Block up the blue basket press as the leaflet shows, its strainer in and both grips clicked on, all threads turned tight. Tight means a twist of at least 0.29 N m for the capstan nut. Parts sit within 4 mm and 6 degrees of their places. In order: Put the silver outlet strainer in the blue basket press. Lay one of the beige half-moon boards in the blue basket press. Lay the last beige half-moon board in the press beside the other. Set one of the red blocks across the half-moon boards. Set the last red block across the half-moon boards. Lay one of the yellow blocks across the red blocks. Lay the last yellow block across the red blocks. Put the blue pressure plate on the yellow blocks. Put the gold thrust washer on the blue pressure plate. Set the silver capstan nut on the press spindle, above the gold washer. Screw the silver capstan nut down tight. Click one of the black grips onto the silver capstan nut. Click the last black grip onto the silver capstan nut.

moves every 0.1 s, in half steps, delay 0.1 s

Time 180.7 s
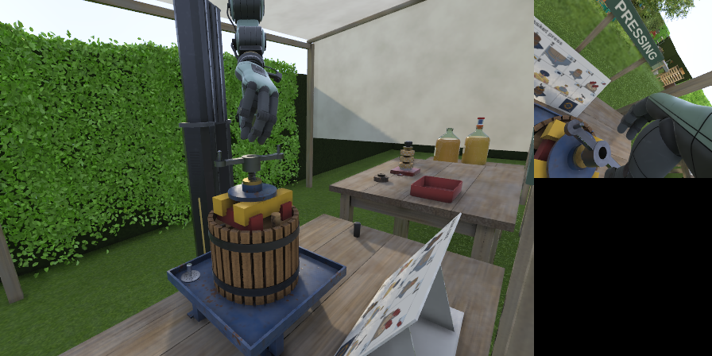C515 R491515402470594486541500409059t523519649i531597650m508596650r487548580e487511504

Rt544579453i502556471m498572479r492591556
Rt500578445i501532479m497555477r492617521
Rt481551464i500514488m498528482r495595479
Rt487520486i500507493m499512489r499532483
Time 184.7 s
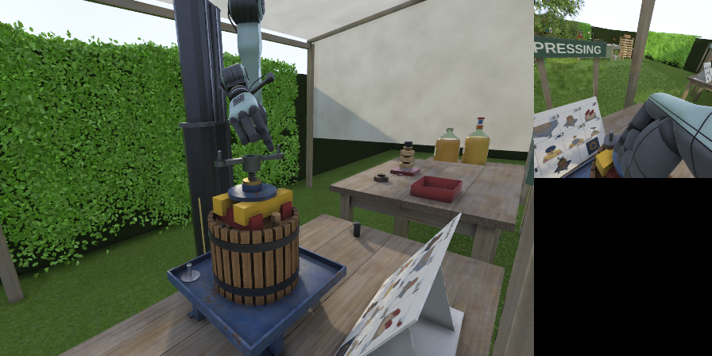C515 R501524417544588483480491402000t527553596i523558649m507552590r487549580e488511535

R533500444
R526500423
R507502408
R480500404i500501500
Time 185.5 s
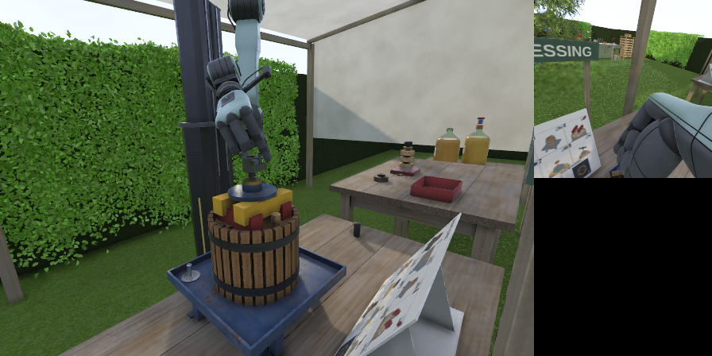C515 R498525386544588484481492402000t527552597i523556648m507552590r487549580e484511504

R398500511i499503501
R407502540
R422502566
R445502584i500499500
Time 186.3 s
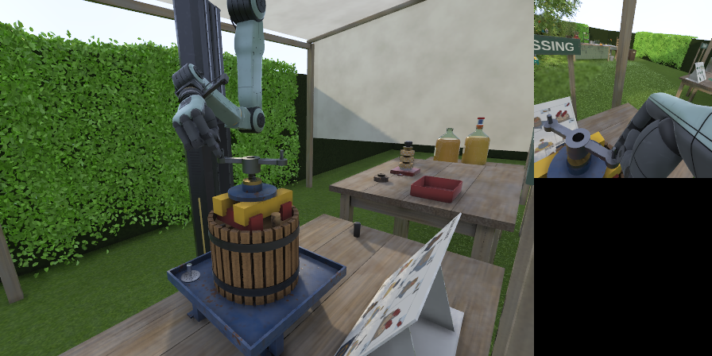C515 R469525409544588482480490403000t527553596i523559649m507552590r487549580e484512517

R578502568i500502501
R588502542
R590502515i500498499
R586502494i500495498
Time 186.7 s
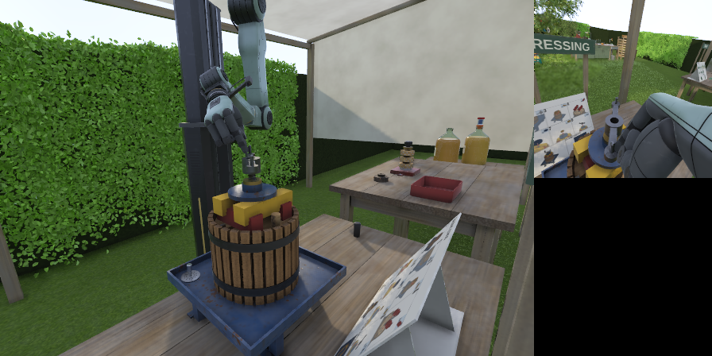C515 R486525422543588483480491403000t527553596i523562650m507552590r487549580e492510535

R580500470
R573500451i500499500
R559502429
R544502410i500499500
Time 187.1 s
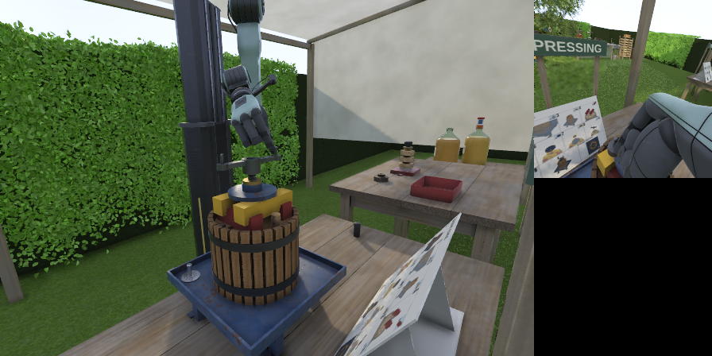C515 R502526416544588483480491402000t527553596i523557649m507552590r487549580e487511536

R516500400
R487500399
R457500410
R433500424
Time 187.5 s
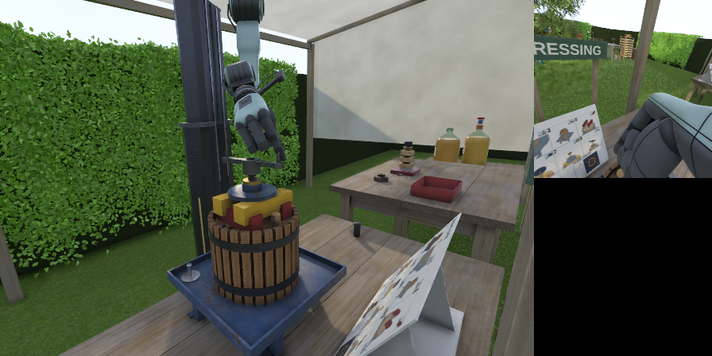C515 R505526393544588484480492402000t527553596i523556649m507552590r487549580e485512515

R414500447
R402500474
R399500505i500501500
R404500530
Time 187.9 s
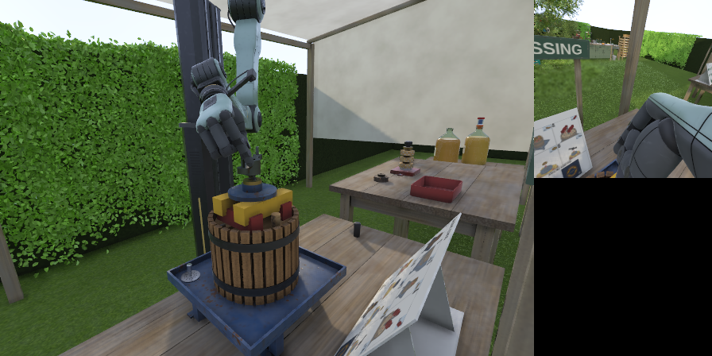C515 R486526383545588483480491402000t527553596i523557649m507552590r487549580e482510502

R418500556
R436500578i500502500
R463502593
R491502601i499503501
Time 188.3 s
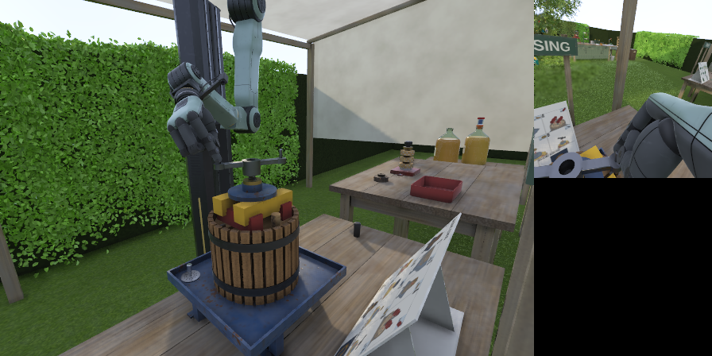C515 R470526394544588483480491402000t527552597i523557649m507552590r487549580e480511507

R523502600
R550502591i499502501
R573504573i500499500
R588502550
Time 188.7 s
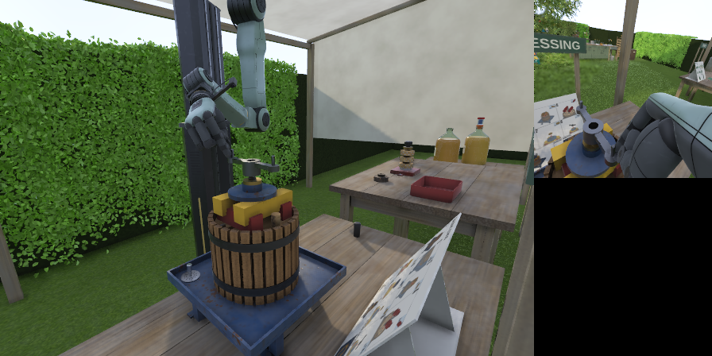C515 R475526417544588482479490403000t527553596i523560650m507552590r487549580e489512526

R591502521
R589502497i500499500
R585502474
R579500448
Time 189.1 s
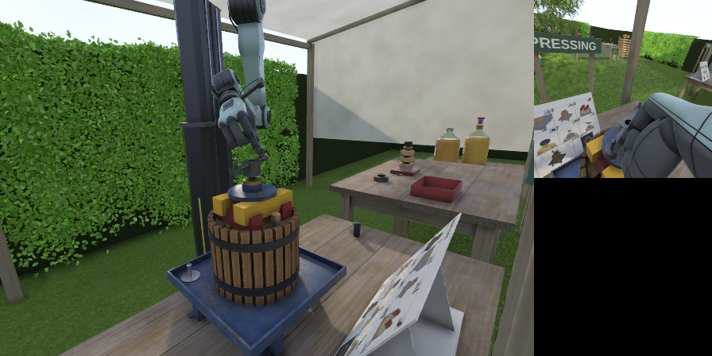C515 R495527421543588483480491402000t527553596i523558649m507552590r487549580e491510539

R565500426
R544502410i500499500
R516500400
R485500399i500501500
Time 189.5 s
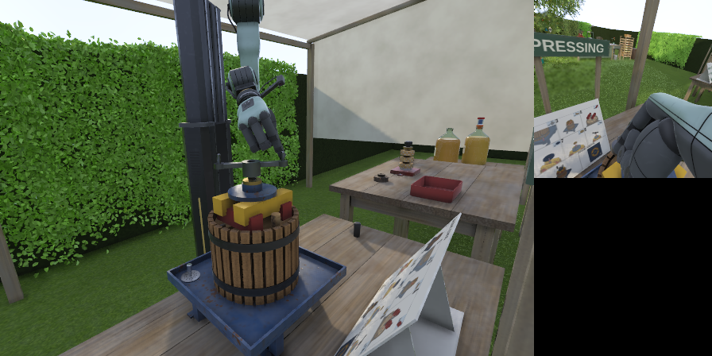C515 R507527407544588483480491402000t527553596i523557649m507552590r487549580e486512527

R458500408
R433500424
R414500447i499502501
R401500476i499503501
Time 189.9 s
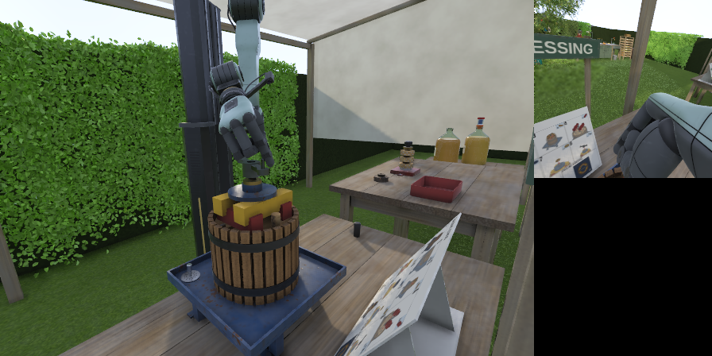C515 R499528386544588484480492402000t527552597i523556648m507552590r487549580e484511506

R399500505
R404500532
R418500556i500499500
R438500579
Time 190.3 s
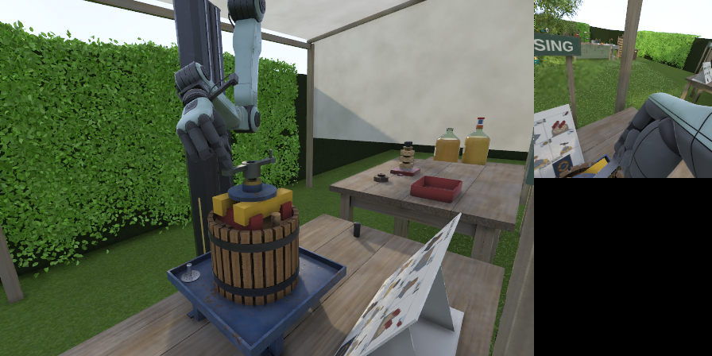C515 R475528388544588483480491402000t527553596i523560650m507552590r487549580e480510503

R463502593
R493502601i500498499
R521502600i500499500
R549502589
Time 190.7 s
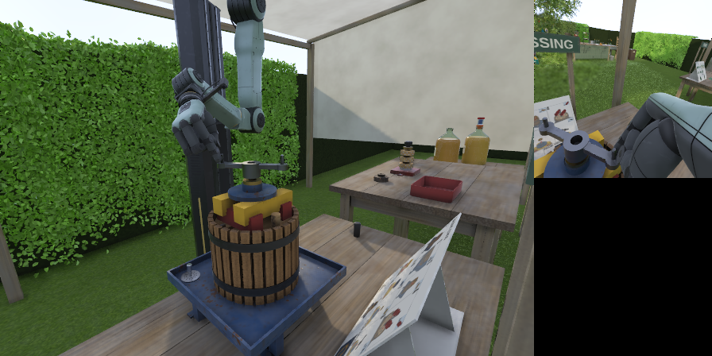C515 R468528405544588482480491403000t527553596i523558649m507552590r487549580e484512516

R573502571
R591502548
R593502525
R583502498
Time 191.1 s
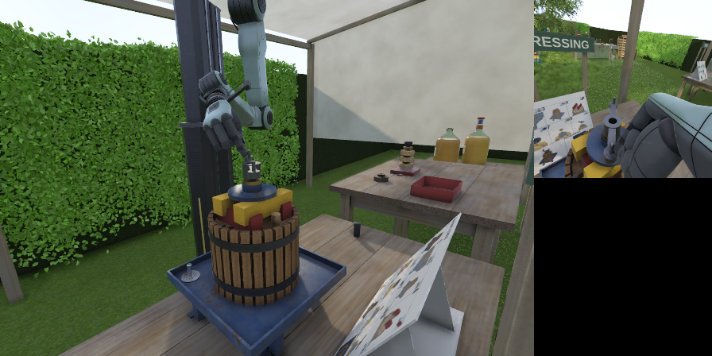C515 R486528422544588483480491403000t527553596i523558649m507552590r487549580e493510535

R566502483i500499500
R547502476
R527500481
R512498490
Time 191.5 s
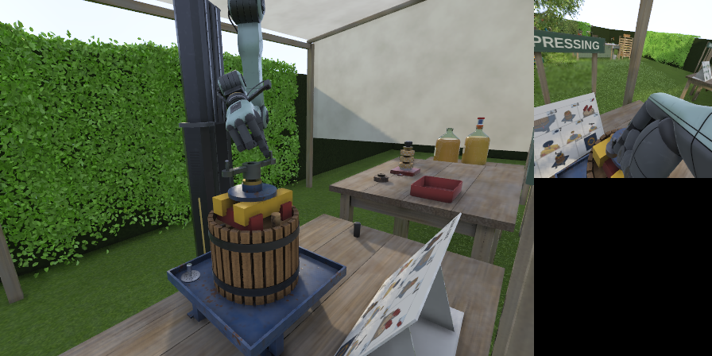C515 R498529418544588483480491402000t527553596i523557649m507552590r487549580e489510539

Ri500501500
hold
hold
R512502488i500502501
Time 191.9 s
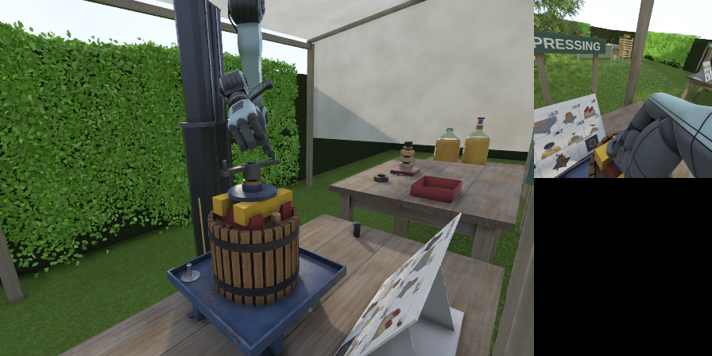C515 R499528418544588483480491402000t527553597i523557649m507552590r487549580e488510538

R526502473
R535500454
R536500435
R522500415i499501500
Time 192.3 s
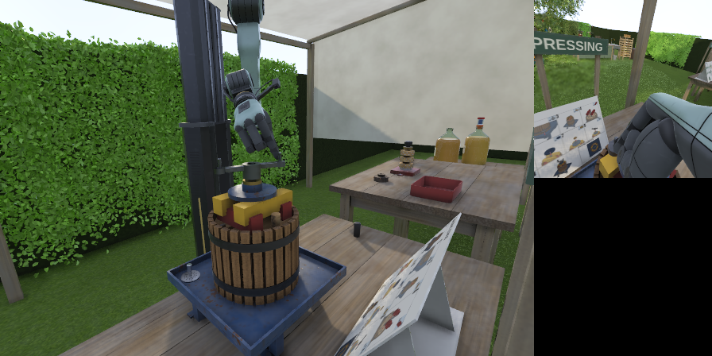C515 R505529410544588483480491402000t527553596i524557649m507552590r487549580e486511533

R500500403
R470500406
R445500416
R423500438i499503501
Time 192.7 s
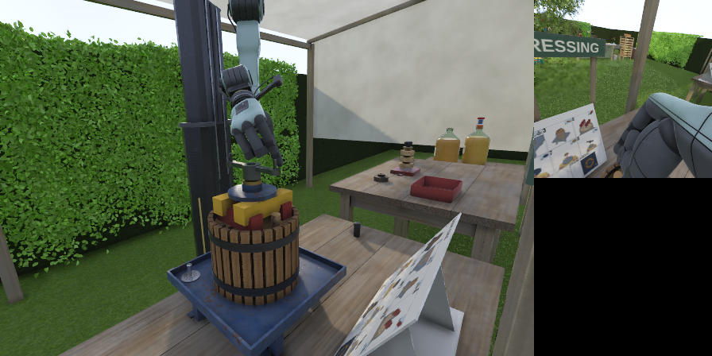C515 R503529390544588484480492402000t527553597i523556649m507552590r487549580e485512513

R407500463
R399500493i499502501
R402502518
R413502547i500499500
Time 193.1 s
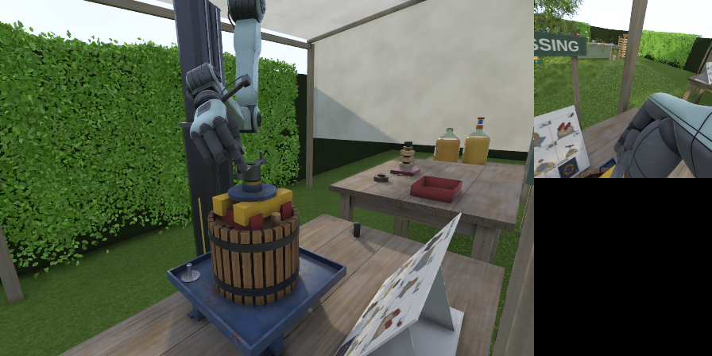C515 R482529384545588483480491402000t527553596i523559649m507552590r487549580e481510502

R429500571
R452500589
R478502597i500498499
R509502600
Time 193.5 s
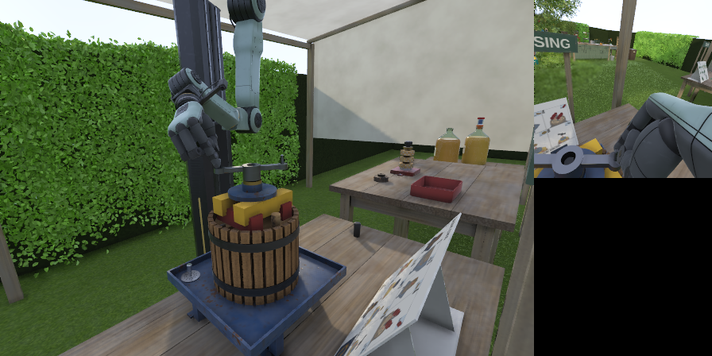C515 R468529400544588482480491403000t527553596i523558649m507552590r487549580e481511511

R536502595
R562502581i500501500
R581502561
R587502534i499502501
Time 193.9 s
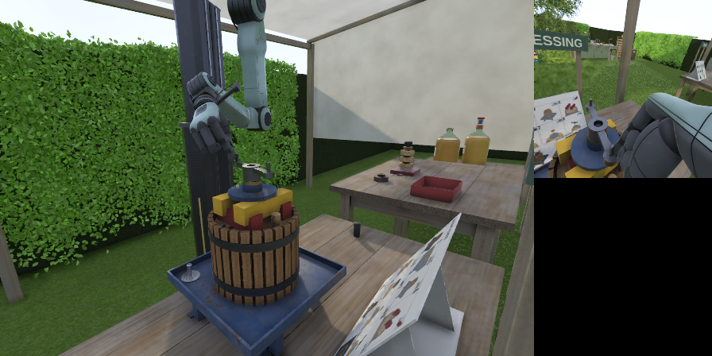C515 R478529419544588482480491403000t527552597i523557649m507552590r487549580e491511529

R581502511i499503501
R566502495
R550500485i500501500
R535500482
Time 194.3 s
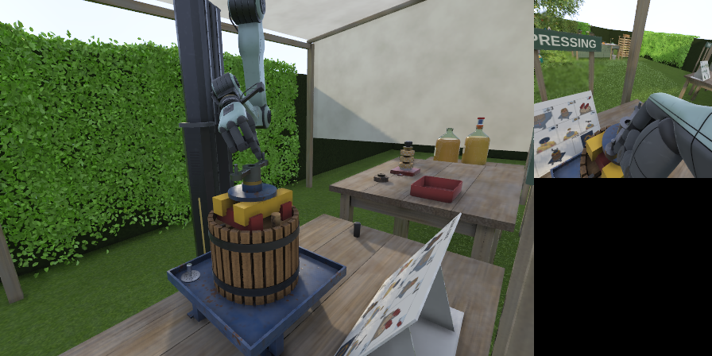C515 R493530421544588483480491402000t527553596i523558649m507552590r487549580e491510540

R526500484
R520500487
R515498491i499503501
R511498494
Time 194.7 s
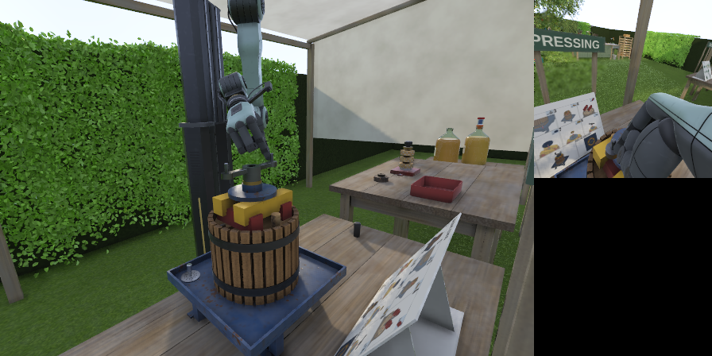C515 R499530418544588483480491402000t527552597i523557649m507552590r487549580e489510539

hold
Ri500502500
hold
R504498499
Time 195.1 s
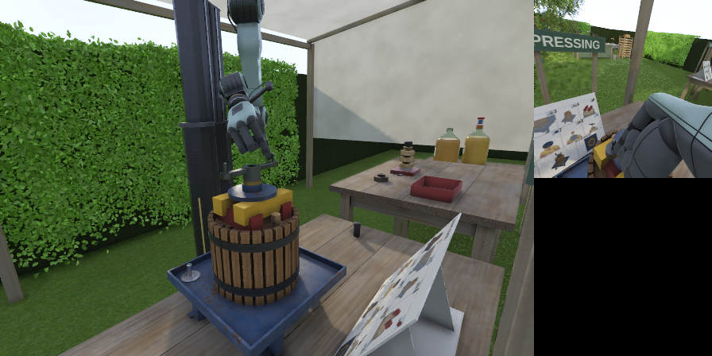C515 R499530417544588483480491402000t527553596i523558649m507552590r487549580e488510538

R497486505i499503501
R488472510
R488454510i500502501
R495440505i500499500
